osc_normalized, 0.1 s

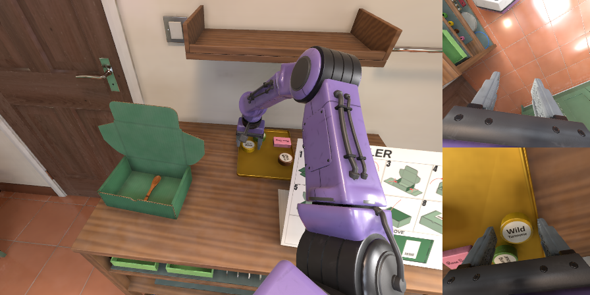R 499 -587 30, 10 -14 -98, 83 56 0, 71. L 455 278 199, 0 0 -100, 0 100 0, 56. Base. Head -44 43. Camera 110 -58 607, 53 -51 -68, -69 -72 0

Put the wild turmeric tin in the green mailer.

[0.001, 0.000, -0.003, 0.000, 0.000, 0.000, 0.07, 0.000, 0.000, 0.000, 0.000, 0.000, 0.000, -0.18, 0.000, 0.000, 0.000, 0.000, 0.000]
